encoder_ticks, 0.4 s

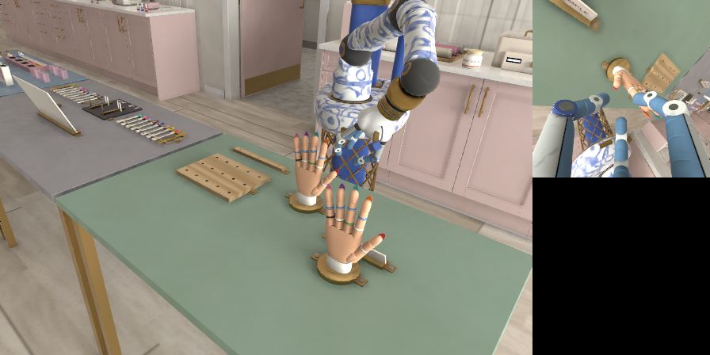R joints -36 59 -31 59 0 87 124, 579 92 205, -19 -51 -84, -30 -79 54, 39, tips 0 -28 147, 24 14 147, -24 14 147. Torso joints 591. Base. Camera 1477 210 622, -82 -31 -49, -36 93 2
1644,2714,1693,2715,2044,3035,3461,39,0,-28,147,24,14,147,-24,14,147,591,0,0,2048

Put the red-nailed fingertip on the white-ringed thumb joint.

1645,2713,1692,2681,2043,3070,3458,39,0,-28,147,24,14,147,-24,14,147,591,0,0,2048
